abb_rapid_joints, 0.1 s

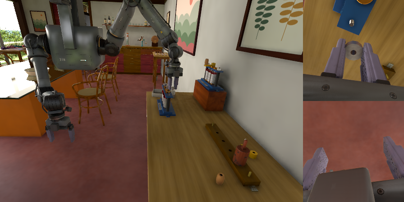R joints 21 -10 -40 84 21 -108 20, 461 42 784, 0 0 -100, 0 -100 0, 94. L joints 154 23 114 114 17 34 136, 229 638 1003, 0 1 -100, -23 97 1, 27. Torso joints 375. Base. Camera 1138 466 1303, -92 4 -40, 3 100 4
T_ROB_R: MoveAbsJ [21.1,-9.8,-39.6,84.4,20.7,-107.8,20.5], vmax, fine, tool0;
T_ROB_R: g_MoveTo 94.0;
T_ROB_L: MoveAbsJ [154.5,23.1,114.1,113.7,17.2,33.7,136.1], vmax, fine, tool0;
T_ROB_L: g_MoveTo 27.4;
Set_torso [374.6];
Set_base [0.0,0.0,0.0];

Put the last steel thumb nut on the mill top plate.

T_ROB_L: MoveAbsJ [156.2,21.4,112.0,117.4,17.0,32.8,152.0], vmax, fine, tool0;
T_ROB_L: g_MoveTo 16.4;
Set_base [0.0,0.1,0.0];
